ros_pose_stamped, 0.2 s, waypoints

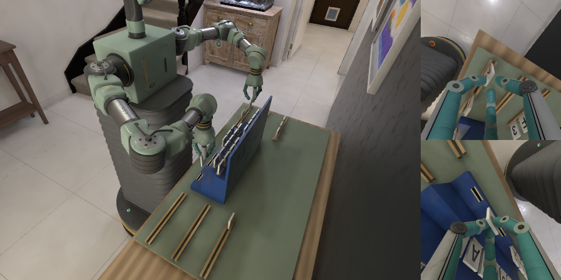R 388 -102 108, 5 -1 -100, -50 87 -3, 2, tips 0 -9 145, 11 6 147, -6 1 145. L 390 442 88, 5 0 -100, 50 86 2, 20, tips 0 18 146, 15 -9 146, -15 -9 146. Base. Camera 704 -700 804, -33 67 -67, 88 48 4
right_pose: {position: {x: 0.3880, y: -0.1020, z: 0.1084}, orientation: {x: -0.257, y: 0.966, z: -0.009, w: 0.025}}
right_gripper: {position: 0.0022}
right_thumb: {thumb_x: 0.0000, thumb_y: -0.0091, thumb_z: 0.1449}
right_index: {index_x: 0.0106, index_y: 0.0060, index_z: 0.1466}
right_middle: {middle_x: -0.0060, middle_y: 0.0009, middle_z: 0.1451}
left_pose: {position: {x: 0.3898, y: 0.4416, z: 0.0885}, orientation: {x: 0.261, y: 0.965, z: 0.006, w: 0.026}}
left_gripper: {position: 0.0196}
left_thumb: {thumb_x: 0.0000, thumb_y: 0.0177, thumb_z: 0.1464}
left_index: {index_x: 0.0155, index_y: -0.0092, index_z: 0.1463}
left_middle: {middle_x: -0.0154, middle_y: -0.0086, middle_z: 0.1464}
base: {forward: 0.0000, left: 0.0000, turn_left: 0.000}

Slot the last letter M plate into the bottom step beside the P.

right_pose: {position: {x: 0.3882, y: -0.0408, z: 0.1073}, orientation: {x: -0.257, y: 0.966, z: -0.007, w: 0.026}}
right_gripper: {position: 0.0000}
right_thumb: {thumb_x: 0.0000, thumb_y: 0.0005, thumb_z: 0.1398}
right_index: {index_x: -0.0064, index_y: -0.0041, index_z: 0.1360}
right_middle: {middle_x: 0.0087, middle_y: -0.0048, middle_z: 0.1362}
left_pose: {position: {x: 0.3896, y: 0.4416, z: 0.0878}, orientation: {x: 0.261, y: 0.965, z: 0.006, w: 0.026}}
left_thumb: {thumb_x: 0.0000, thumb_y: 0.0179, thumb_z: 0.1464}
left_index: {index_x: 0.0152, index_y: -0.0092, index_z: 0.1462}
left_middle: {middle_x: -0.0151, middle_y: -0.0085, middle_z: 0.1463}
base: {forward: 0.0001, left: -0.0001, turn_left: 0.000}
